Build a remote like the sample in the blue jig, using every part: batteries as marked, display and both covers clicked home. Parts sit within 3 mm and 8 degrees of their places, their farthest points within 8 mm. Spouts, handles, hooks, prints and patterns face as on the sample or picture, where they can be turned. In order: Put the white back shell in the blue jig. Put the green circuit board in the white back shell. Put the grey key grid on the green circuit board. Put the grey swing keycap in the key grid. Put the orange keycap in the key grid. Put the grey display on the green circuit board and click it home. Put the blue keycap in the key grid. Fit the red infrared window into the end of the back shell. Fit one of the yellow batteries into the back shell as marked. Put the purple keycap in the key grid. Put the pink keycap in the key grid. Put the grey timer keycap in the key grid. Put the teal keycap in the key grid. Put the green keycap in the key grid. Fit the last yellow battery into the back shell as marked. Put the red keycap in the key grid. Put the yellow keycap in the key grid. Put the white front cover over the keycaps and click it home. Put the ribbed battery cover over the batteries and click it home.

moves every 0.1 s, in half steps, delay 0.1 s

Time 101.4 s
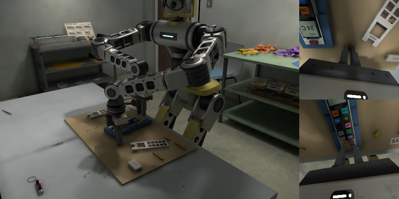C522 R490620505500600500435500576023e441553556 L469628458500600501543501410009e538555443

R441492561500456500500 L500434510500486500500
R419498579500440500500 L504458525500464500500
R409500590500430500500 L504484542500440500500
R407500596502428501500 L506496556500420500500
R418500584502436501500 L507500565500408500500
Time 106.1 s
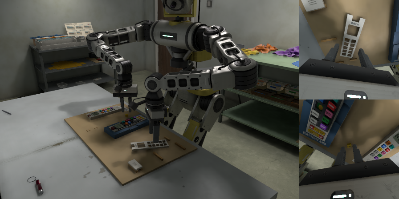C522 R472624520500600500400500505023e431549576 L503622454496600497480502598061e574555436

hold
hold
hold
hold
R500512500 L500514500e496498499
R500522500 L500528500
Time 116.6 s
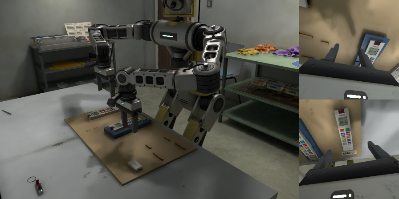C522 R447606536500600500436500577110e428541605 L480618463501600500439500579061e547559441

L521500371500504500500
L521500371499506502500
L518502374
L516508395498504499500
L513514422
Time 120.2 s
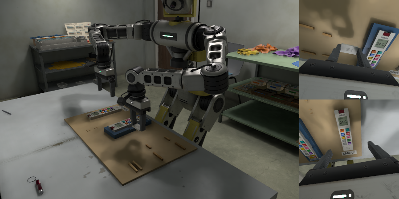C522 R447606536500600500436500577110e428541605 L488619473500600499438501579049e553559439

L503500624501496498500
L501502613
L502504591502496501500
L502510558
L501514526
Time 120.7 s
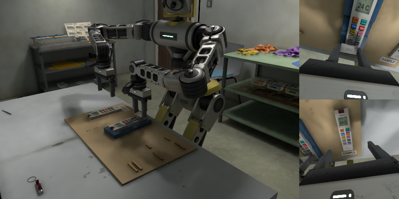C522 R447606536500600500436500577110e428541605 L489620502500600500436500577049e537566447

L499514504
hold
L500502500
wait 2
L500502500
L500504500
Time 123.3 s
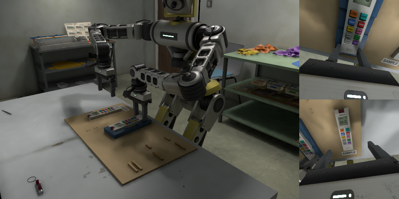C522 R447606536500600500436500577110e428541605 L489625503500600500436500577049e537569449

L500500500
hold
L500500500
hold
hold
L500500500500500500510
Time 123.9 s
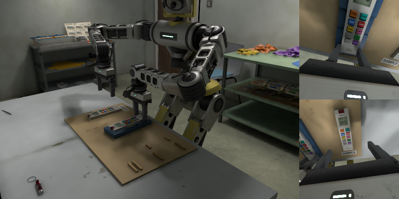C522 R447606536500600500436500577110e428541605 L489625503500600500436500576049e537569449

L500500500500500500506
L500498500
L500490500
L500482500
L500486500
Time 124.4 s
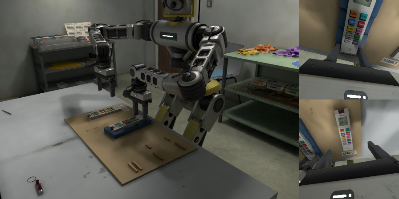C522 R447606536500600500436500577110e428540605 L489624503500600500436500576055e537569449

hold
hold
L500500500
L500500500500500500460
L500500500500500500460
L500500500500500500471
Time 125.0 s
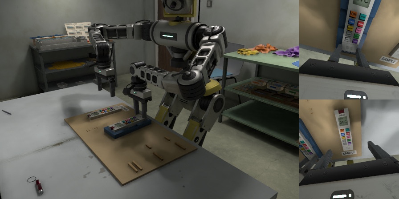C522 R447606536500600500436500577110e428541605 L489622503500600500436500576028e536568449

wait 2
L498502499
L498504499
L500506500
L500508500
L500512500
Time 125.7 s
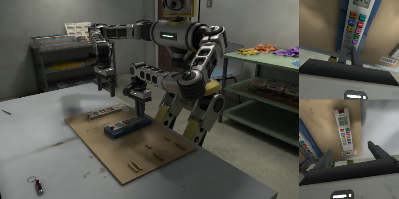C522 R447606536500600500436500577110e428541605 L489622503500600500436500576014e536568449

L500514500
L500518500
L500524500
L500530500
L500534500
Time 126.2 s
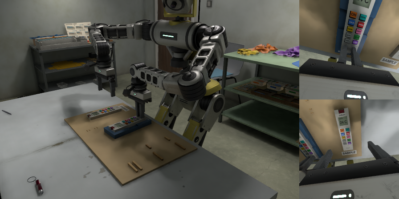C522 R447606536500600500436500577110e428540605 L489623503500600500436500576014e537569449

L500536500
L500534500
L500526500e500502500
L500516500e501500498
L500508500
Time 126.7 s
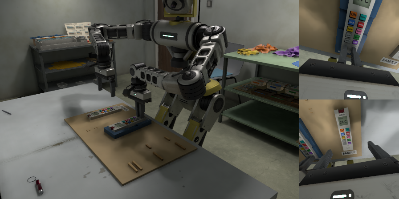C522 R447606536500600500436500577110e428541605 L489623503500600500436500576014e536568449

L500502500
L500500500
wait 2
L500502500500502500540
L500502500500502500540
L500502503500500500540
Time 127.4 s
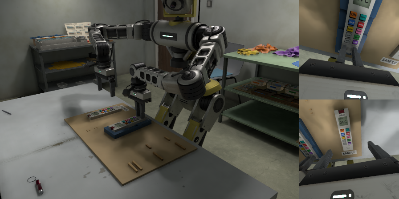C522 R447606536500600500436500577110e428540605 L489623503501600500436500577035e536568449

L499502502500500500540
L499502502500500500540
L500500500500500500517
hold
hold
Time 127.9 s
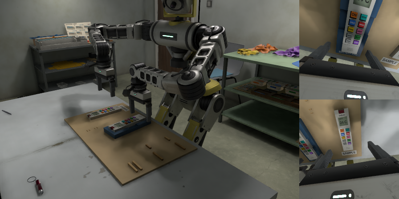C522 R447606536500600500436500577110e428541605 L489623503500600500436500577110e536568449

L500476500
L500436500
L509414487
L527424463
L549450437
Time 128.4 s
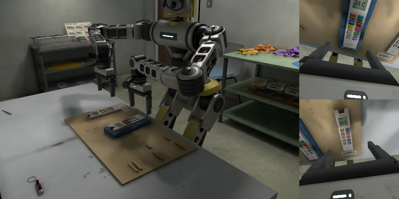C522 R447606536500600500436500577110e428540605 L490612502500600500436500577110e536563447

L567478415
L578496401
L580502398
L572502409
L559502427
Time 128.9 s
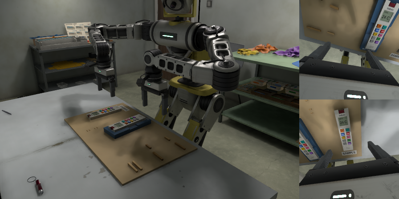C522 R447606536500600500436500577110e428541605 L507606480500600500436500577110e564556436

L538500451
L517500477
hold
hold
hold
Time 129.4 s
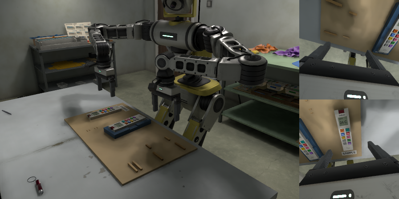C522 R447606536500600500436500577110e428541605 L515606469500600500436500577110e580552436

hold
hold
hold
hold
hold
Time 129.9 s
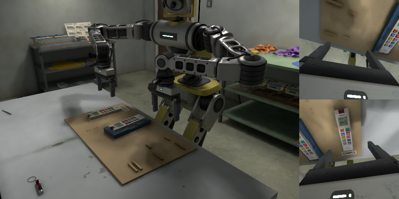C522 R447606536500600500436500577110e428541605 L515606469500600500436500577110e579552436

hold
hold
hold
hold
hold
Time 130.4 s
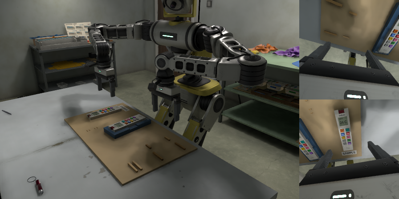C522 R447606536500600500436500577110e428541605 L515606469500600500436500577110e579552436

done
